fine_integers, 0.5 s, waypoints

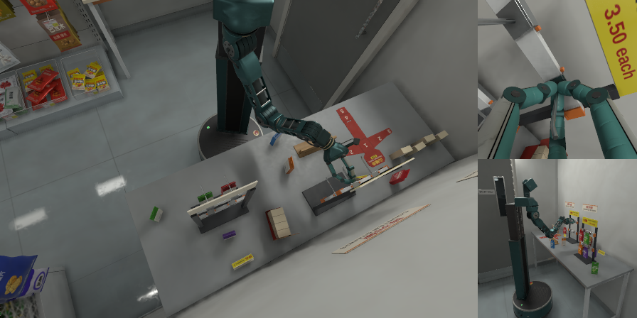R 521 487 313, 83 54 -14, 53 -69 50, 1, tips 0 -9 152, 7 4 152, -8 5 152. Base. Camera 832 19 1226, -35 3 -94, -10 99 7
52139,48742,31318,-19965,-12277,-20427,140,0,-909,15218,725,418,15239,-826,477,15237,0,0,0

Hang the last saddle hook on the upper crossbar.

52201,48799,31270,-19969,-12283,-20420,856,0,-1209,15152,1020,545,15179,-1074,605,15178,-10,0,-2
